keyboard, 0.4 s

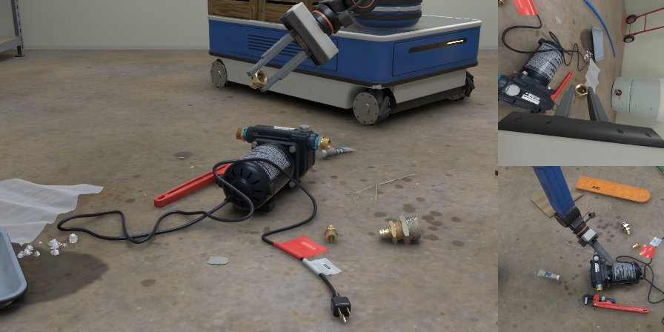R 18 263 1289, -74 58 -33, -62 -79 1, 30. Camera 511, 0 33 94, 100 1 0

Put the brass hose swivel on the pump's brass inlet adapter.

> a36 f25 w48 i13 q9 j5 x30
